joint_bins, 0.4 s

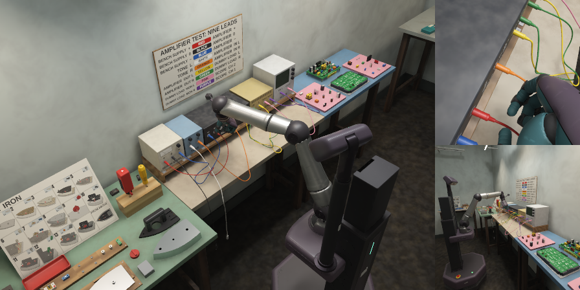R joints -2 32 20 54 -33 90 115, 646 70 934, 26 30 -92, -1 -95 -31, 8, tips 17 31 107, 18 64 108, 7 44 74, -10 40 66, -21 39 59. Torso joints 416. Base. Camera -492 981 2113, 60 -47 -65, -65 -75 -6

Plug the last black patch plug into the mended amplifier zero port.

151 117 138 132 166 134 111 23 128 128 128 128 128 128 128 128 128 128 128 128 128 128 129 128 128 128 128
